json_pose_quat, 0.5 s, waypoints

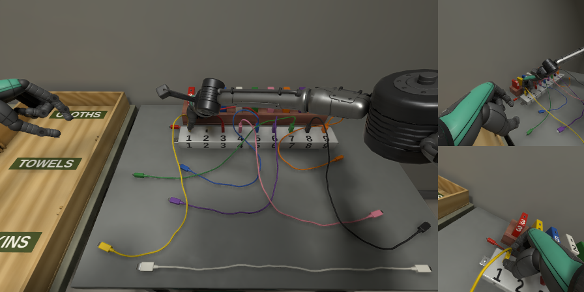R 602 90 65, 2 28 -96, 100 3 3, 3, tips 17 35 124, 15 61 126, 7 45 63, -10 43 56, -22 42 51. L 420 312 239, 3 -58 -82, -91 32 -26, 12, tips 15 -27 124, 15 -66 125, 6 -44 74, -10 -40 66, -21 -39 60. Base. Head 0 44. Camera 122 0 520, 65 0 -76, 0 -100 0
{"right": {"position": [0.602, 0.090, 0.065], "rotation": [0.092, -0.689, -0.711, -0.107], "gripper": 0.003, "thumb": [0.017, 0.035, 0.124], "index": [0.015, 0.061, 0.126], "middle": [0.007, 0.045, 0.063], "ring": [-0.010, 0.043, 0.056], "little": [-0.022, 0.042, 0.051]}, "left": {"position": [0.420, 0.312, 0.239], "rotation": [0.153, 0.521, -0.798, 0.263], "gripper": 0.012, "thumb": [0.015, -0.027, 0.124], "index": [0.015, -0.066, 0.125], "middle": [0.006, -0.044, 0.074], "ring": [-0.010, -0.040, 0.066], "little": [-0.021, -0.039, 0.060]}, "base": [0.000, 0.000, 0.000], "head": [0.002, 0.767]}

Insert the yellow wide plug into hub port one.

{"right": {"position": [0.601, 0.088, 0.051], "rotation": [0.092, -0.689, -0.712, -0.102], "gripper": 0.000, "thumb": [0.019, 0.065, 0.109], "index": [0.022, 0.028, 0.110], "middle": [0.007, 0.044, 0.064], "little": [-0.021, 0.042, 0.051]}, "left": {"position": [0.421, 0.312, 0.238], "rotation": [0.153, 0.521, -0.797, 0.263], "gripper": 0.013, "thumb": [0.015, -0.028, 0.124], "little": [-0.021, -0.039, 0.059]}}
